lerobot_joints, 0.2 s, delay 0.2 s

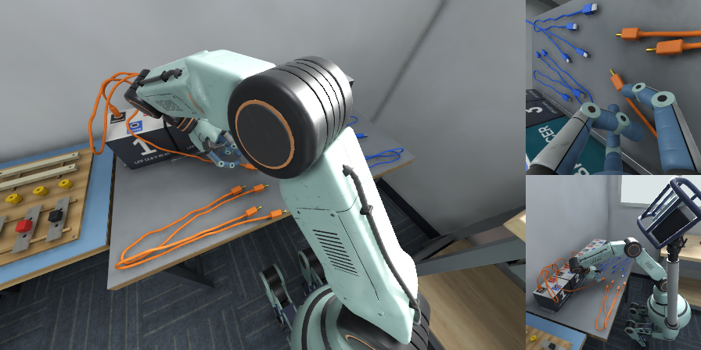R joints -28 24 75 -30 105 -32, 442 100 59, -30 -60 -74, 33 66 -67, 31, tips 0 28 102, 18 10 147, -18 10 147. Torso joints 34. Base. Camera 87 180 448, 54 -24 -81, -41 -91 0
{"j1.pos": -28.1, "j2.pos": 23.9, "j3.pos": 74.6, "j4.pos": -29.8, "j5.pos": 105.0, "j6.pos": -32.5, "grip.pos": 22, "thumb_x.pos": 0.0, "thumb_y.pos": 28.3, "thumb_z.pos": 102.1, "index_x.pos": 18.2, "index_y.pos": 10.4, "index_z.pos": 146.6, "middle_x.pos": -18.1, "middle_y.pos": 10.5, "middle_z.pos": 147.0, "t1.pos": 34.4, "forward.pos": 0.0, "left.pos": 0.0, "turn_left.pos": 0.0}

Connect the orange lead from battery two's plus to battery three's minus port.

{"j1.pos": -24.3, "j2.pos": 24.4, "j3.pos": 79.8, "j4.pos": -27.3, "j5.pos": 102.4, "j6.pos": -27.0, "grip.pos": 22, "thumb_x.pos": 0.0, "thumb_y.pos": 28.0, "thumb_z.pos": 101.5, "index_x.pos": 18.3, "index_y.pos": 10.5, "index_z.pos": 146.6, "middle_x.pos": -18.1, "middle_y.pos": 10.6, "middle_z.pos": 147.0, "t1.pos": 34.4, "forward.pos": 0.0, "left.pos": -0.1, "turn_left.pos": 0.0}
